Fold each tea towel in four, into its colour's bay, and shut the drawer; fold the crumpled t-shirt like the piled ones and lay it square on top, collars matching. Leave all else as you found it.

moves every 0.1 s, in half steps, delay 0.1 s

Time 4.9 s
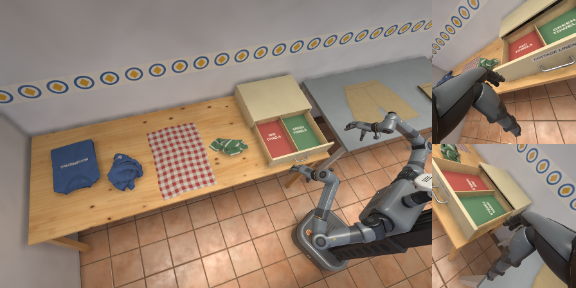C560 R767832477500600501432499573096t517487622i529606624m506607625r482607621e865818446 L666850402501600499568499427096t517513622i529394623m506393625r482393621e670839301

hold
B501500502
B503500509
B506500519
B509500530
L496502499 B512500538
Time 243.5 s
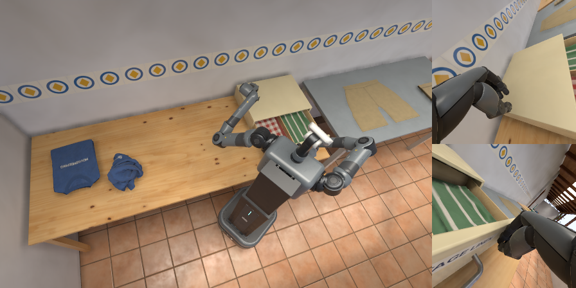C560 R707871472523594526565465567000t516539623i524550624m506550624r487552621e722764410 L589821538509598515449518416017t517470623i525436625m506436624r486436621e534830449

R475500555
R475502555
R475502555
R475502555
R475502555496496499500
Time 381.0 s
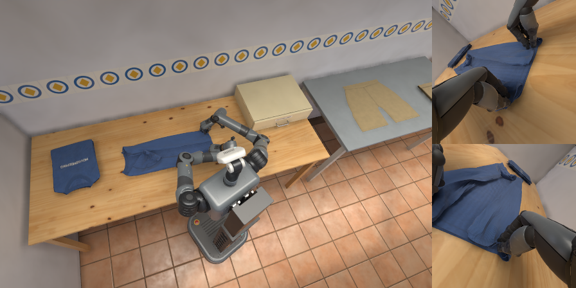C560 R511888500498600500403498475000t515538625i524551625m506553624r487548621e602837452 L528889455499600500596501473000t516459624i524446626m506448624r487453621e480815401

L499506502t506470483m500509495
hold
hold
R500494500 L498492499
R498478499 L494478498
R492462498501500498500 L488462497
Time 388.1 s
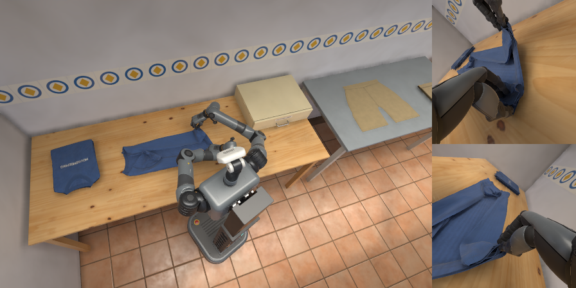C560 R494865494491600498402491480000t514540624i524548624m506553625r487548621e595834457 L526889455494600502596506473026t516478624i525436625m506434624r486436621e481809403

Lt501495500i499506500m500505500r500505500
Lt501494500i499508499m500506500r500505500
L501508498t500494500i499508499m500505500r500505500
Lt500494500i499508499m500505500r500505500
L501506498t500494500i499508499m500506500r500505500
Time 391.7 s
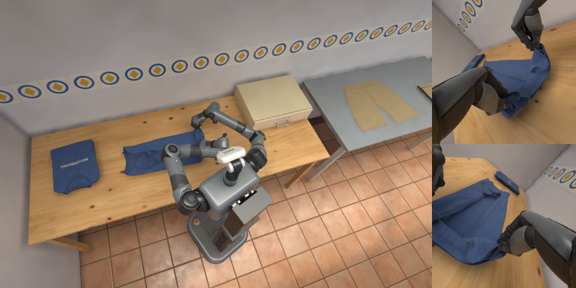C560 R494865494492600498402491480000t514540624i524548624m506553625r487548621e595834457 L508866449490599503596510473000t515462623i524449625m506449625r487452621e462791401

R489488495500502500500 L489488495e492476498
R475474491499504502500 L476474489499500502500e487446494
R459460485501506504500 L460460485501500504500e481422487
R449452480500508506500 L451450483e473424478
R445448481498508506500 L447448480501500504500
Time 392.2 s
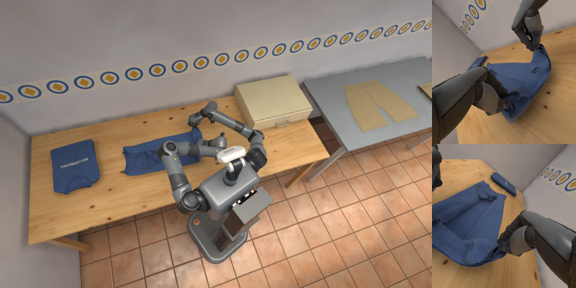C560 R487859492489599498402489484000t514540624i524548624m506553625r487547621e592833458 L502860447488599504595512473000t515462623i524449625m506449625r487452621e459781399

R444444483500508506500 L445446479501500504500e465444468
R445450479500508506500 L445450479499500504500e472434464
R445448479500508506500 L445448481499500504500e472440459
R445448481498508506500 L445448479500500506500
R445450481498508506500 L445448479500500506500
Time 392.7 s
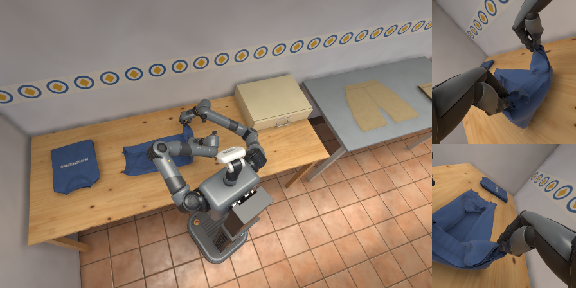C560 R472844487484599499402484491000t514540624i524548624m506553625r487547621e582831461 L487846442485599504595516473000t515462623i524449625m506449625r487452621e450765390

R444452479500508506500 L443450481500500506500
R443450481500508506500 L443452481502500507500
R445450481500506508500 L444452479502500509500
R445452479500506508500 L444450479502500509500
R445452479500508508500 L444452479502500507500e474470441
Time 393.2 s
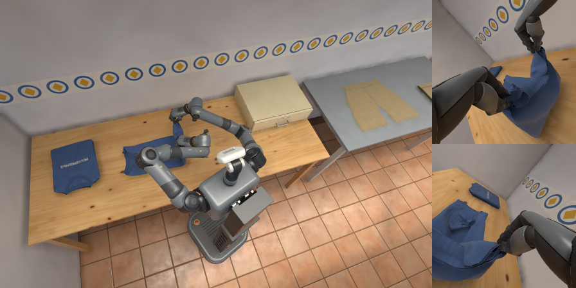C560 R457831482478598499402478498000t514540624i524548624m506553625r487547621e570827463 L471832437479597506594522473000t515462623i524449625m506449625r487452621e440757376

R445454479500508508500 L444456479502500507500
R453462481500506506500 L453462483500498506500
R466472487501504504500 L466472487500498506500
R483484495 L483484493
hold
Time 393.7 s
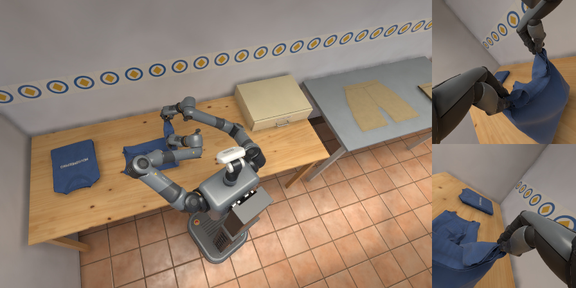C560 R444821478473596501404473503000t514540624i524548624m506553625r487547621e559823463 L459822432473596507593528474000t515462623i524449625m506449625r487452621e435751363

hold
hold
R501500498
L498500499
hold
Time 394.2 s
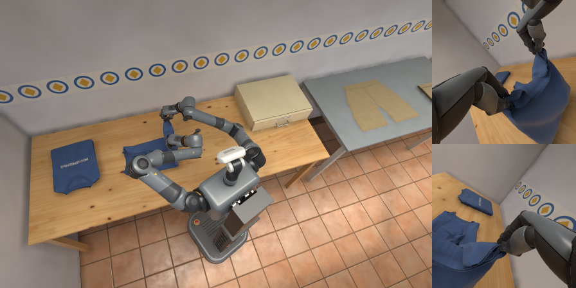C560 R444821478473596501404473503000t514540624i524548624m506553625r487547621e558823463 L459822432473596507592528474000t515462623i524449625m506449625r487452621e434751362

hold
hold
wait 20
R501500502500502500500 L502498501500502500500 B500500501
R503500503 B500500502
L501500502 B500500504
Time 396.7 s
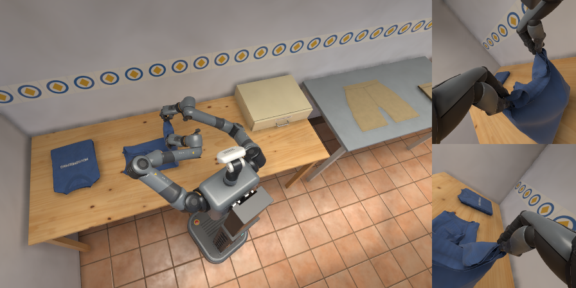C560 R444821478473596501404473504000t514540624i524548624m506553625r487547621e558823463 L459822433473596507592528473000t515462623i524449625m506449625r487452621e434751362

R504500501 L503500503 B500500506
R505500503 L503500503 B500500508
R507498506500502500500 L505500503500502500500 B500500509
R510498509 L507500506 B500500509
R514500510500504500500 L510498509500504500500 B500500510
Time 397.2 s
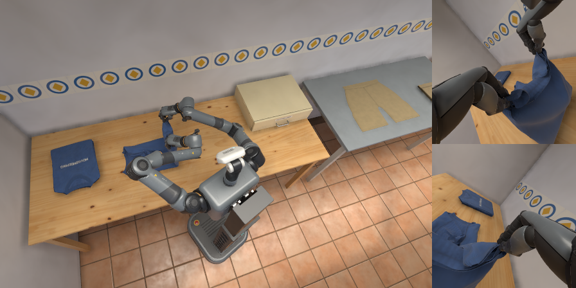C560 R442821476473596501404473502000t514540624i524548624m506553625r487547621e557823463 L458822431473596507593528475000t515462623i524449625m506449625r487452621e434751360

R517500513500504500500 L511498511500504500500 B500500512
R519500515500504500500 L511500513500504500500 B500500513
R519500515500504500500 L511500513500504500500 B500500514
R520500518500506500500 L515500514500506500500 B500500515
R524498519500506500500 L517500515500506500500 B500500517
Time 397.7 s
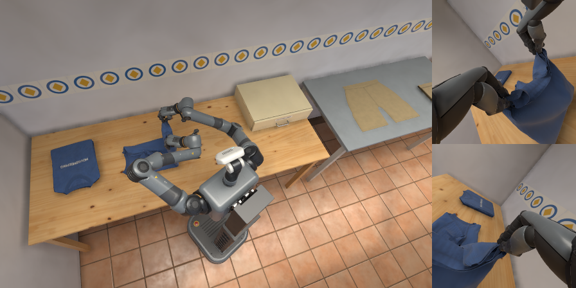C560 R441821475473596500404473501000t514540624i524548624m506553625r487547621e556824464 L457822431473596507593528476000t515462623i524449625m506449625r487452621e435752358

R526498519500506500500 L516500517500506500500e510494515 B500500518
R527500522500506500500 L518498519500506500500 B500500518
R531500525500506500500 L520498520500506500500 B500500519
R532500527500508500500 L521500522500506500500 B500500520
R532498527500508500500 L521500522500508500500 B500500521
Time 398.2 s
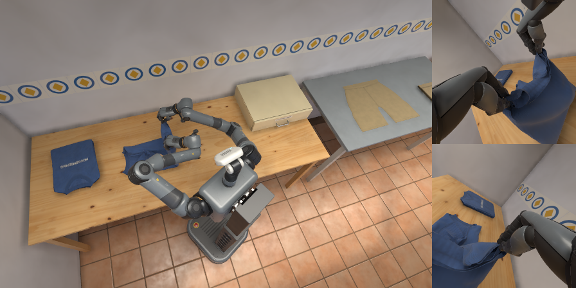C560 R440821474473596500404473500000t514540624i524548624m506553625r487547621e554825466 L456822430473596506593528477000t515462623i524449625m506449625r487452621e437751355

R532500527500508500500 L521500522500508500500 B500500522
R536500528500508500500 L523500523500508500500 B500500522
R537500531500508500500 L524498525501508498500 B500500523
R537500533500508500500 L526498528501510498500 B500500523
R539500533501508498500 L526500528502510501500e515496521 B500500524
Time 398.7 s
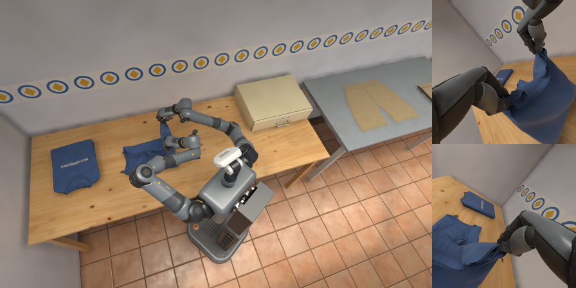C560 R439821474472596500404472499000t514540624i524548624m506553625r487547621e553827467 L456822429474596506594527477000t515462623i524449625m506449625r487452621e439752352

R539500531501510498500 L524500527502510501500 B500500525
R541500532500510500500 L526498528500510500500 B500500525
R541498534500510500500 L526498528500508500500 B500500525
R540500536500508500500 L527500530500510500500 B500500525
R542500538500510500500 L529500532500510500500 B500500525
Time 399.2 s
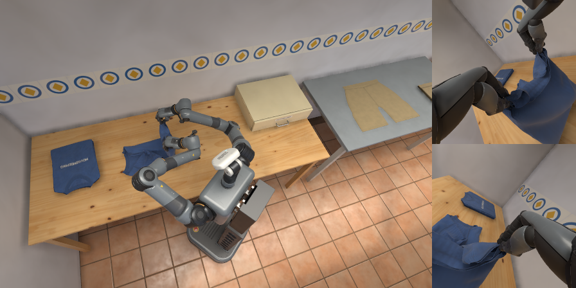C560 R438821473473596500404473499000t514540624i524548624m506553625r487547621e551828469 L455822428473596506594527478000t515462623i524449625m506449625r487452621e443752348

R542500536500510500500 L527500530500510500500 B500500525
R543500534500510500500 L528500528500510500500 B500500525
R543500534501510498500 L528498528500510500500 B500500525
R542498536501510498500 L527498530502510501500e517496523 B500500525
R542498536500510500500 L527500530502510501500 B500500524
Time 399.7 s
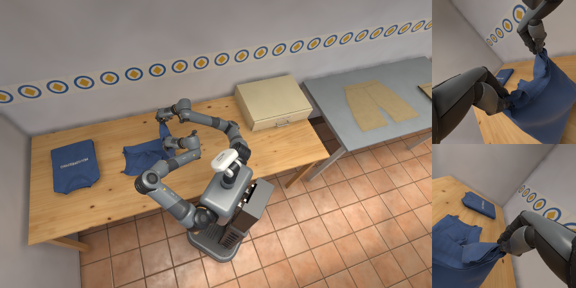C560 R438821472473596500404473499000t514540624i524548624m506553625r487547621e551829470 L455822428473596506594527478000t515462623i524449625m506449625r487452621e446753345

R542500536500510500500 L527500530500510500500 B500500524
R542500536500510500500 L527498530500510500500 B500500523
R541500534500508500500 L525500529500510500500 B500500523
R539500533500508500500 L526500528500508500500 B500500522
R537500533501510498500 L526500526500508500500 B500500522
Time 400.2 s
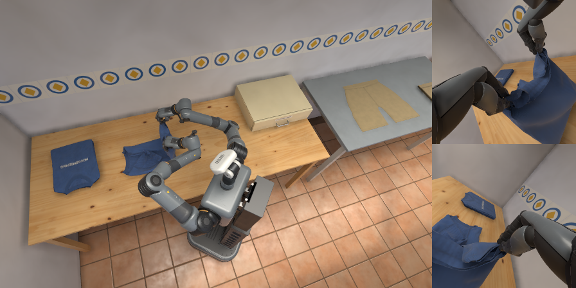C560 R438821472472596500404472498000t514540624i524548624m506553625r487547621e551829471 L455822428473596506594527478000t515462623i524449625m506449625r487452621e450754343

R537500533501510498500 L524498527500510500500 B500500521
R537500531500508500500 L522498527500510500500 B500500520
R535500530500508500500 L522500525502508501500e513498520 B500500519
R535500530500508500500 L523500523502508501500 B500500519
R534500528500508500500 L523500523500508500500 B500500518
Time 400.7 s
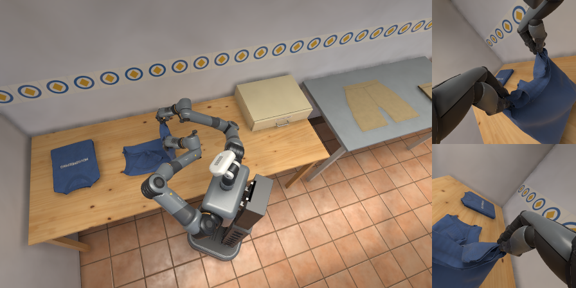C560 R438821473472596500404472499000t514540624i524548624m506553625r487547621e550830471 L455822428473596506593528478000t515462623i524449625m506449625r487452621e453754341

R531500525501508498500 L521498522500506500500 B500500516
R529498524501506498500 L519500522500506500500 B500500515
R529500524500506500500 L517500521500508500500 B500500514
R527500522500506500500 L518500519500508500500 B500500513
R523498521500506500500 L516498517500506500500 B500500511
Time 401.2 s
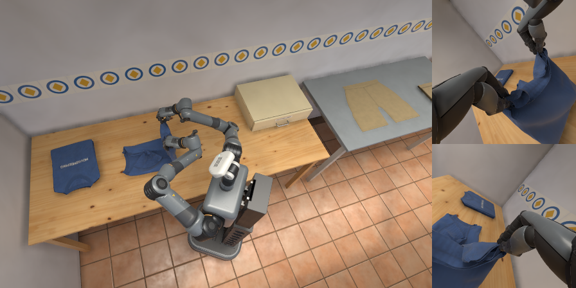C560 R439821474473596500404473499000t514540624i524548624m506553625r487547621e550831470 L455822429473596506593528477000t515462623i524449625m506449625r487452621e456755340

R522500518500506500500 L515498514500504500500 B500500510
R521500516 L513500514500504500500 B500500509
R519500515500504500500 L511500511500504500500 B500500508
R515500512500504500500 L510500509500504500500 B500500507
R514500510500504500500 L508500508 B500500505
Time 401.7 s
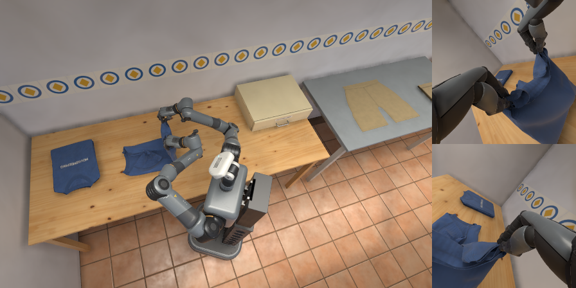C560 R440821475473596500404473500000t514540624i524548624m506553625r487547621e551832468 L456822430473596506593527476000t515462623i524449625m506449625r487452621e458756340

R510498509 L508500508500502500500 B500500504
R510498509500502500500 L507498506500502500500
R509500506500502500500 L505498505
R505500503500502500500 L503500503500502500500
R505498503 L503500503e504494501
